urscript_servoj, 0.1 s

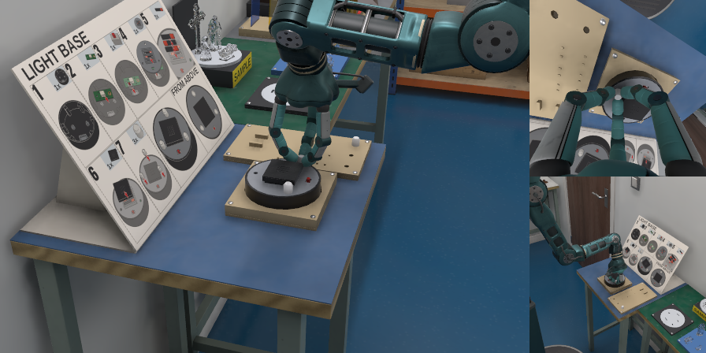R joints 18 12 83 -34 -97 -88, 416 -159 881, 6 9 -99, 40 91 11, 11, tips 0 -14 152, 12 7 152, -11 7 152. Torso joints 821. Base. Camera 485 824 1424, -1 -86 -51, -100 1 0
servoj([0.3198, 0.2108, 1.4525, -0.5926, -1.6888, -1.5283])
rq_move(237)
set_thumb([0.000, -0.014, 0.152])
set_index([0.012, 0.007, 0.152])
set_middle([-0.011, 0.007, 0.152])
set_torso([0.821])
set_base([0.000, 0.000, 0.0000])

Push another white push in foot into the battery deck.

servoj([0.3197, 0.2109, 1.4516, -0.5926, -1.6884, -1.5273])
rq_move(240)
set_thumb([0.000, -0.015, 0.152])
set_index([0.011, 0.007, 0.152])
set_middle([-0.010, 0.007, 0.152])
set_base([0.000, 0.000, 0.0003])
